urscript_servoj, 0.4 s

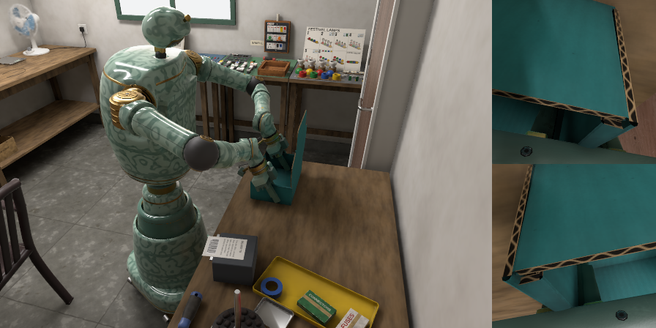R joints 93 30 -114 108 66 -80 121, 524 -126 23, 51 -3 -86, 5 100 -1, 9. L joints 74 30 -90 105 63 -92 107, 530 98 23, 51 -2 -86, 3 100 0, 30. Torso joints 303. Base. Camera 663 -1121 794, -21 82 -53, 97 24 0
servoj([1.6243, 0.5230, -1.9883, 1.8824, 1.1484, -1.3926, 2.1036]) # right
rq_move(234) # right
servoj([1.2926, 0.5249, -1.5739, 1.8363, 1.0992, -1.5987, 1.8755]) # left
rq_move(185) # left
set_torso([0.303])
set_base([0.000, 0.000, 0.0000])

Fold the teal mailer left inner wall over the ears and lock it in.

servoj([1.6184, 0.5236, -1.9953, 1.9009, 1.1018, -1.4174, 2.1419]) # right
rq_move(255) # right
servoj([1.3197, 0.5394, -1.5544, 1.8920, 1.1198, -1.6534, 1.9040]) # left
rq_move(88) # left
set_torso([0.302])
set_base([0.000, 0.000, -0.0004])
